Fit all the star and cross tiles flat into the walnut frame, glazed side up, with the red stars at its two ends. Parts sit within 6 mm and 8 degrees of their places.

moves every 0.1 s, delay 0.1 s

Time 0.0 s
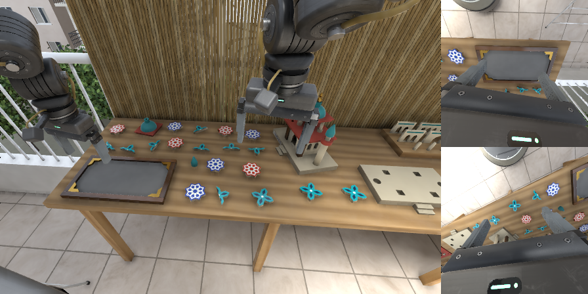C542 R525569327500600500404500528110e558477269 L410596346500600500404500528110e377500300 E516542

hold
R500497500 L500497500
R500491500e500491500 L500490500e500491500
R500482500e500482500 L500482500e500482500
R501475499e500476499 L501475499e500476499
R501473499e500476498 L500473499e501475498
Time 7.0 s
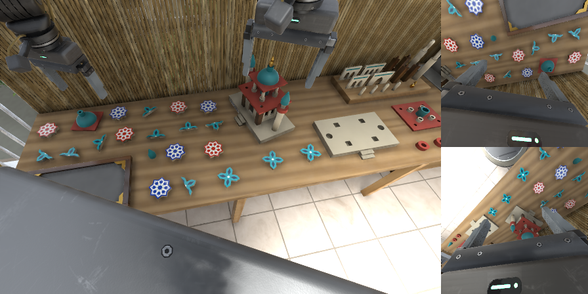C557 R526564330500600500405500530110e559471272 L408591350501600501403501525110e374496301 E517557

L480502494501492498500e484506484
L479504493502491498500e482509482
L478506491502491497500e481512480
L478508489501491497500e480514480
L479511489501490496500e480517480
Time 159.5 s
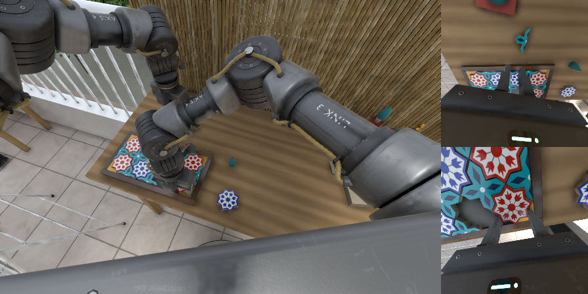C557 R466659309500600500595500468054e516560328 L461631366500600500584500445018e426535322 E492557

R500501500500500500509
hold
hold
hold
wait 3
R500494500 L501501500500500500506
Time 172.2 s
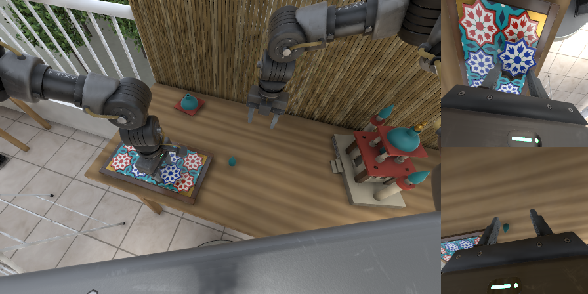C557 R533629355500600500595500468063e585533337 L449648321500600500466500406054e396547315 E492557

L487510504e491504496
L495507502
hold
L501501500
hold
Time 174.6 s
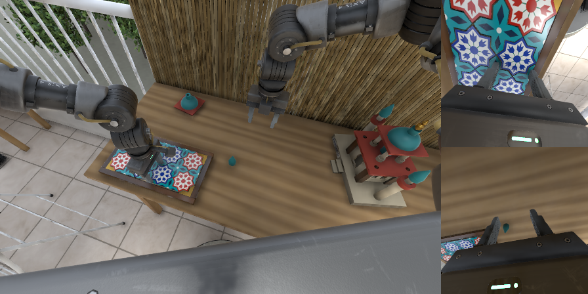C557 R533629355500600500595500468063e585533337 L444653323500600500468500405063e393549314 E492557

L491482490
L481481481
L472481473
L466479468
L465478465e463479473
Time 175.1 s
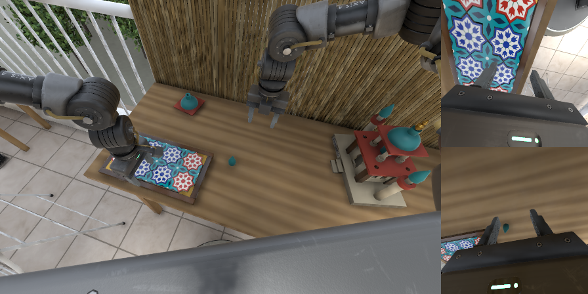C557 R533629355500600500595500468063e584533337 L435643314500600500468500405070e381541307 E492557

L467479467
L472482472
L479487479
L487491487
L494496494
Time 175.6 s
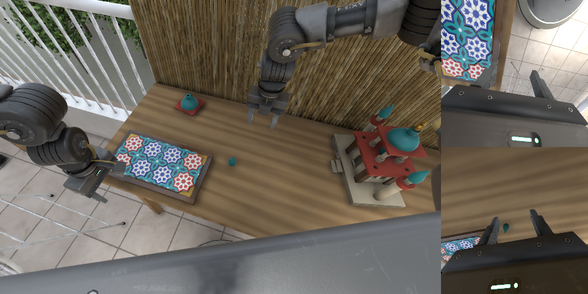C557 R533629355500600500595500468063e585533337 L421635301501600500468501405070e367535295 E492557

L498499498
hold
hold
hold
hold
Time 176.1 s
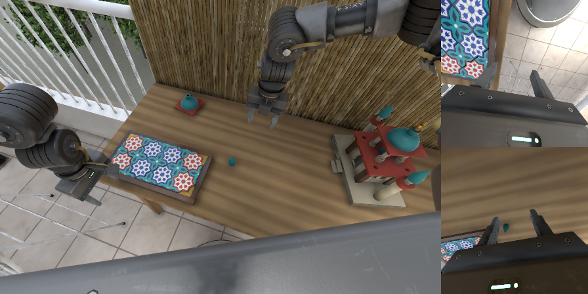C557 R533629355500600500595500468063e584533337 L419634299500600500468500405070e367535294 E492557

hold
hold
hold
hold
hold
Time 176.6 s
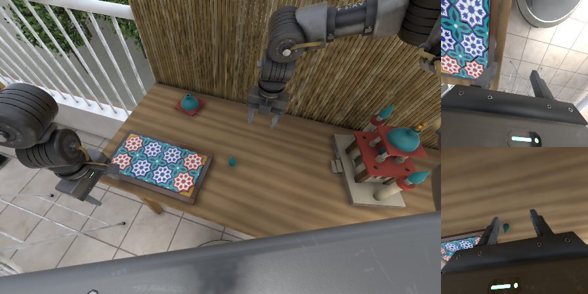C557 R533629355500600500595500468063e584533337 L419634299500600500468500405070e367535294 E492557

done
